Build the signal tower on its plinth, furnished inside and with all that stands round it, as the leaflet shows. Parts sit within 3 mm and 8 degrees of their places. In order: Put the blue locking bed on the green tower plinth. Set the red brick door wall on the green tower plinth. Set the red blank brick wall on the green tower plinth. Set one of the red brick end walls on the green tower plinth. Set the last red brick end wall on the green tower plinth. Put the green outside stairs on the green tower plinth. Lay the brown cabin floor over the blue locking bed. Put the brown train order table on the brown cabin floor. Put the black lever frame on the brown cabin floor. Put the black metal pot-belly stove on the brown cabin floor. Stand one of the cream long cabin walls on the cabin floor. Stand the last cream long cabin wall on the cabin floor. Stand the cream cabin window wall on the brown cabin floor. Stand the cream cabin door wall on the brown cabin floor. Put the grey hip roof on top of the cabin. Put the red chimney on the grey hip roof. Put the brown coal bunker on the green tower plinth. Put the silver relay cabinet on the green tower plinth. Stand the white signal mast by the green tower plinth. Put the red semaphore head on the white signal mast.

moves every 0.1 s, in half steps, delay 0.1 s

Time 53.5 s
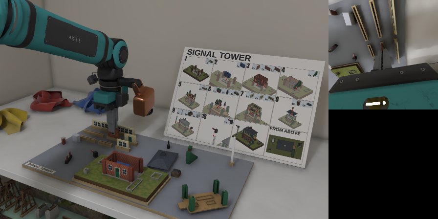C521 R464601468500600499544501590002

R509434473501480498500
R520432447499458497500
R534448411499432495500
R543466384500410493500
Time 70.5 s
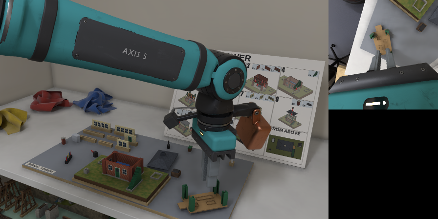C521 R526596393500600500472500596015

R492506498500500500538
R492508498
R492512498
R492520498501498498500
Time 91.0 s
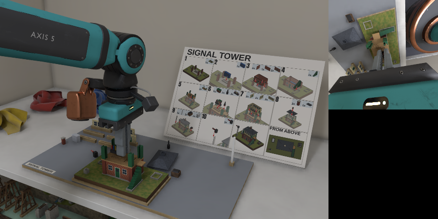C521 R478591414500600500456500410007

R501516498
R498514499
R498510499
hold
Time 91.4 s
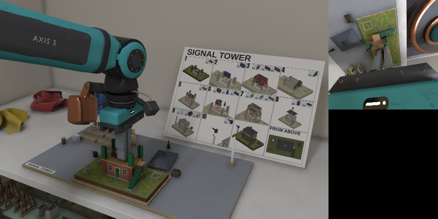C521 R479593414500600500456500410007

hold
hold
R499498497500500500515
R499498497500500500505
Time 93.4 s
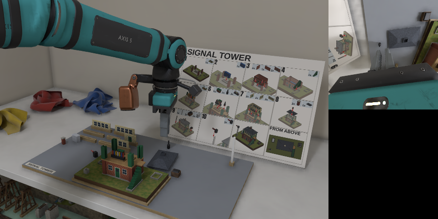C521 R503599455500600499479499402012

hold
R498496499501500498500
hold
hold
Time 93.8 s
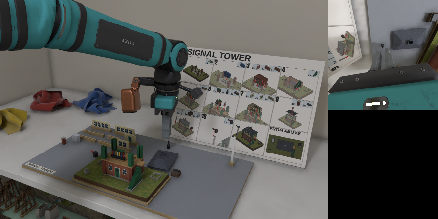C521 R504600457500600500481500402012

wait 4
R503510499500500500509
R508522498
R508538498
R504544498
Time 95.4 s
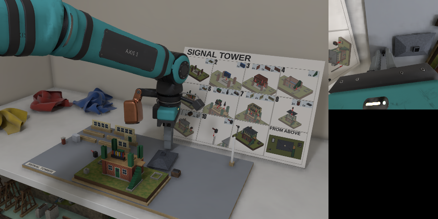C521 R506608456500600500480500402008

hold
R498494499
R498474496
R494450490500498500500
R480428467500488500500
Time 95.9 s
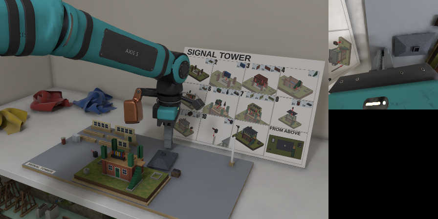C521 R506607456500600500480500402008

R464420439500476500500
R446424407500466500500
R436432388500460500500
R431440378500456500500
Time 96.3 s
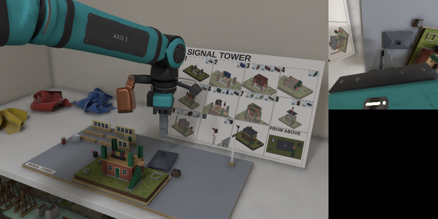C521 R501595447500600500493500400008

R429442377498454499500
R434452384498456499500
R443464401497462501500
R460494430497474501500
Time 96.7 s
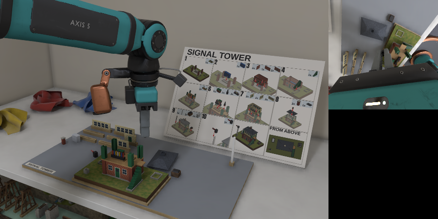C521 R489585426500600501520501402008

R475518460499486502500
R490524482500494500500
R495512492
hold
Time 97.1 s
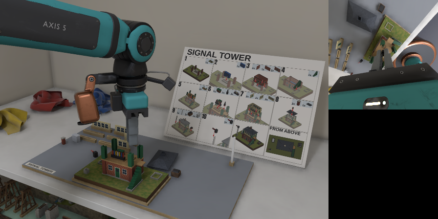C521 R483586417500600500532500405008

hold
hold
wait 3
R498510499
R498522499
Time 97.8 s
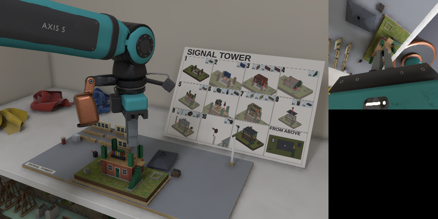C521 R483586416500600500532500405008

R498528499
R498526499
R498518499
R498512499
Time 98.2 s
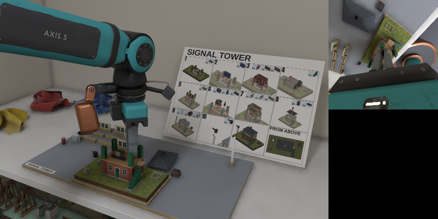C521 R483591416500600500532500405008

R498508499
R498508499
R498508499
R498508499
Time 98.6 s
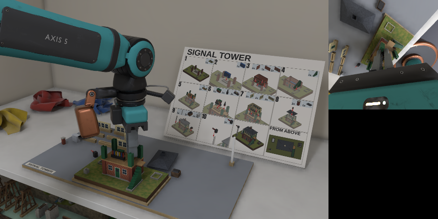C521 R483593416500600500532500405008

hold
hold
hold
R498498499500500500514
R498498499500500500505
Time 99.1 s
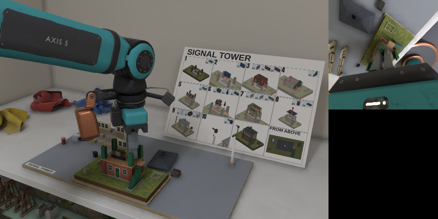C521 R483594416500600500532500405008

hold
hold
R499488497
R499470497
R498444499
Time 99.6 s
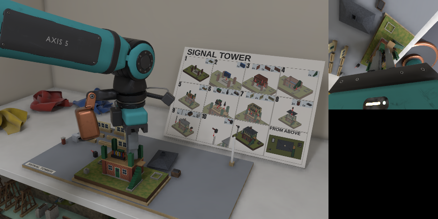C521 R483594416500600500532500405013

R498422499
R497418498
R497430498
R495452509500504500500
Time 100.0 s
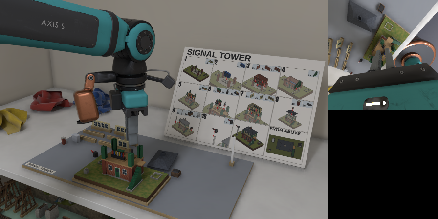C521 R483582416500600500532500405013

R486476527500508500500
R474490556500518500500
R460498588500528500500
R448498611500536500500
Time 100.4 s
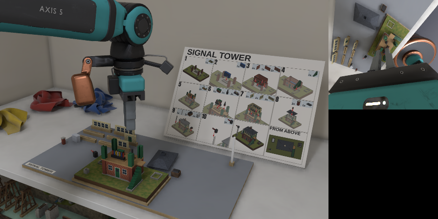C521 R481577421500600500528500404013

R442500626500540500500
R440498629500542500500
R439498631502542501500
R440498632502542501500
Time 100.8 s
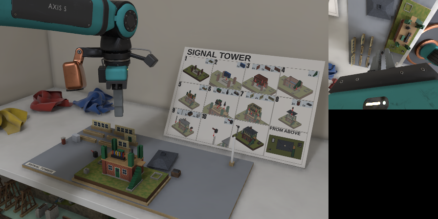C521 R472576442500600499504499400013

R440498632502542501500
R441498630502542501500
R440498629502542501500
R444502618503540499500
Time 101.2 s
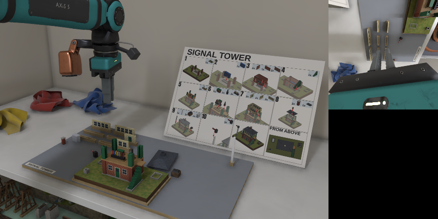C521 R461576466500600499478499402013

R453512600503534499500
R468536569503524499500
R483572536502512501500
R495600513
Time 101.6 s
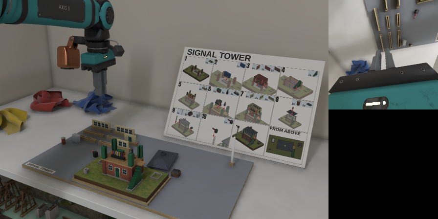C521 R453579484501600499457500410013

R499616502
R500604500
R499580497
R499548497
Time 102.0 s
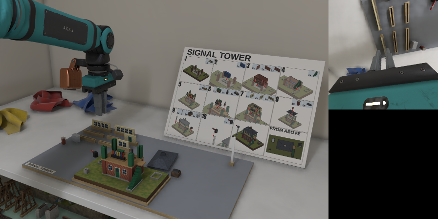C521 R452598486500600500456500410013

R499522497
hold
hold
hold
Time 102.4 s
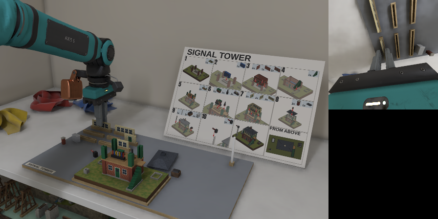C521 R452605486500600500456500410013

R499498497500500500487
hold
hold
R500498500
R500496500
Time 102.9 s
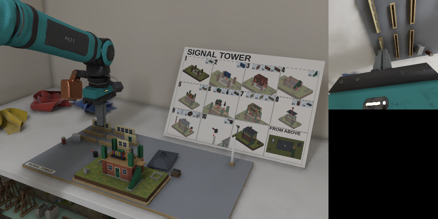C521 R452605486500600500456500410002

R500490500
R500480500
R501462498
R503446495
R512434472
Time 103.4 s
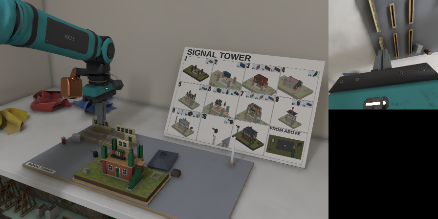C521 R452602486500600499456499410002

R523432446502500501500
R536440412
R545450389502500504500
R551460375
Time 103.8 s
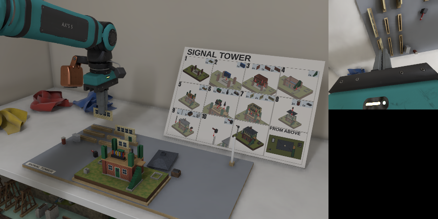C521 R455591478499600501456500410002

R554464369500500504500
R553464371501500503500
R555464372501500503500
R553464371501502503500
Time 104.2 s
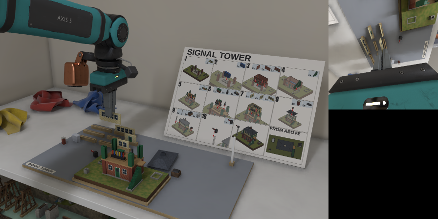C521 R465585456497600502456500410002

R553466371
R551468379501500503500
R545476392
R533494422499500502500
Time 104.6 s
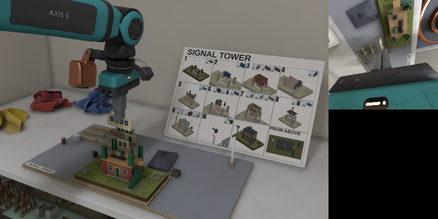C521 R475579433495600503456501410002

R520514451
R509516477
hold
hold
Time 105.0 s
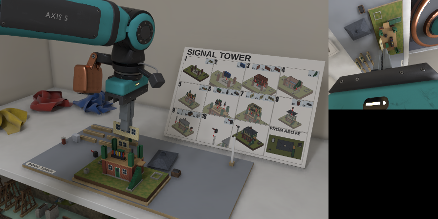C521 R480580423494600503456500410002

hold
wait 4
R499504497503500499500
R501508498
R501510498
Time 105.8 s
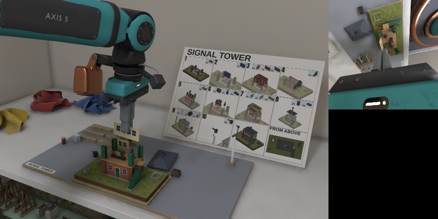C521 R480580422494600503456500410002

R501510498
R501508498
R501508498
R498508499497500493500
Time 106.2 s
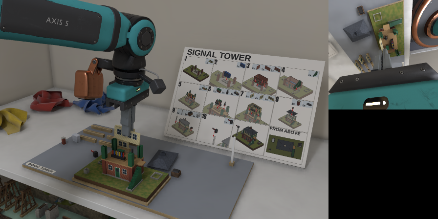C521 R480582422494600504456501410002

R497512498495500488500
R496518500495500488500
R496524500
R498530499
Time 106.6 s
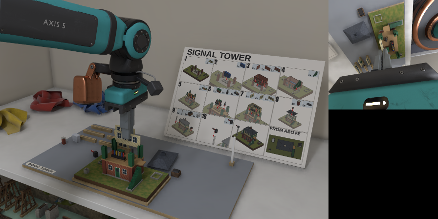C521 R480585422500600501456501410002

R498532499
R499522497
R498510499
hold
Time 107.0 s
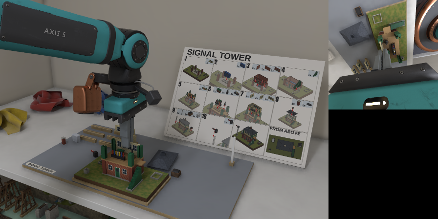C521 R480590422500600501456501410002

hold
R498500499500500500515
R498500499500500500510
hold
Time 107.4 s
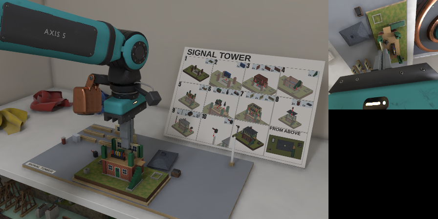C521 R480591422500600501456501410012

hold
R498488499
R498474499
R498454499
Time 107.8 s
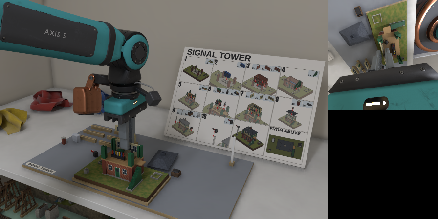C521 R480590422500600501456501410012

R499436497
R499432497
R498442499
R496462511
